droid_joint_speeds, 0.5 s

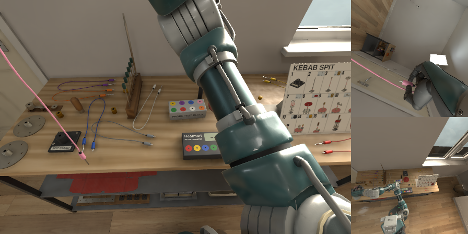R joints 106 12 -37 92 65 -80 -50, 523 91 675, 95 15 -27, -16 99 0, 1, tips 17 34 106, 19 56 109, 7 45 63, -10 43 55, -22 42 51. Torso joints 636. Base. Camera 123 -43 594, 56 -33 -76, -51 -86 0

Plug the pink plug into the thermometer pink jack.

[0.00, 0.00, 0.00, 0.00, 0.00, 0.00, 0.00, 1.00, 0.000, 0.000, 0.000, 0.000, 0.000, 0.000, 0.000, 0.000, 0.000, 0.000, 0.000, 0.000, 0.000, 0.000, 0.000, 0.000, -0.029, 0.111, -0.486]
